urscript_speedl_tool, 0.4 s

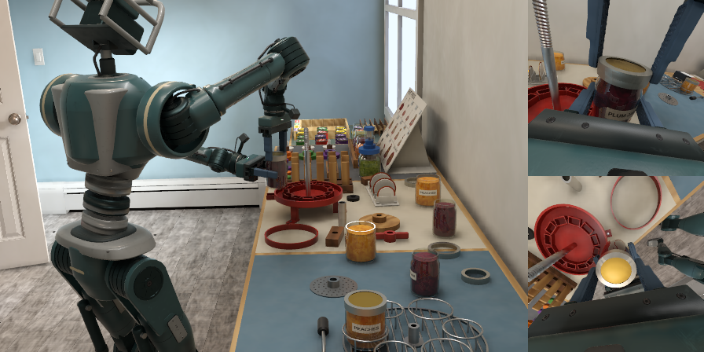R 11 475 1851, -2 100 0, -57 -1 -82, 65. L 18 529 1848, 89 9 -45, -45 0 -89, 65. Base. Camera 699, -1 28 96, 100 5 0

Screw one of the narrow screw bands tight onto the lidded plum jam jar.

speedl(in_tool([-0.001, 0.000, 0.001, -0.01, 0.01, 0.61]), a=5) # right
rq_move(70) # right
speedl(in_tool([0.000, 0.000, 0.000, 0.00, 0.00, 0.00]), a=5) # left
rq_move(126) # left
set_base([0.000, 0.000, 0.000])
